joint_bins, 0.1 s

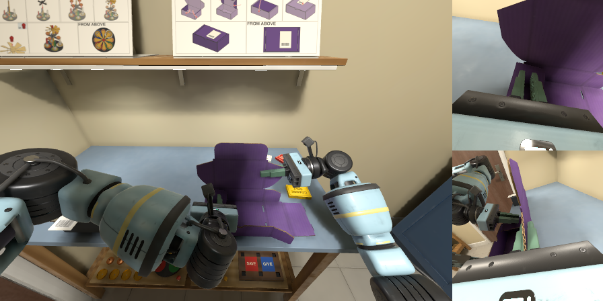R joints 73 19 -12 81 102 -85 -59, 593 -121 137, 2 99 -16, 100 -3 -4, 2. L joints 125 14 -112 120 21 -98 109, 539 33 78, 90 4 -44, -1 -99 -12, 13. Torso joints 307. Base. Camera 233 -1 466, 83 0 -56, 0 -100 0

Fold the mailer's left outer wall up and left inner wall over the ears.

128 128 128 128 128 128 128 1 128 128 128 128 128 128 128 30 128 128 128 128
